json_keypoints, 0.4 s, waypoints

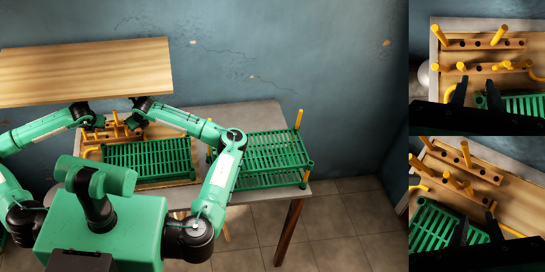R 658 79 139, 31 33 -89, 77 -64 4, 32. L 635 241 138, 45 1 -89, 3 -100 1, 32. Base. Camera -440 -330 1363, 66 7 -75, 10 -99 0
{"right": {"points": [620.0, 40.1, 245.4, 637.9, 96.0, 137.6, 677.6, 62.9, 139.5]}, "left": {"points": [581.4, 239.7, 245.1, 635.9, 214.7, 138.0, 634.1, 266.5, 137.5]}, "base": [0.0, 0.0, 0.000]}

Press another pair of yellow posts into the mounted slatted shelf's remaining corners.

{"right": {"points": [654.4, 85.1, 250.8, 664.0, 142.6, 142.8, 706.0, 112.4, 142.9]}, "left": {"points": [591.3, 273.4, 248.9, 645.4, 250.4, 141.1, 643.1, 302.1, 141.4]}, "base": [-0.2, 0.2, 0.000]}
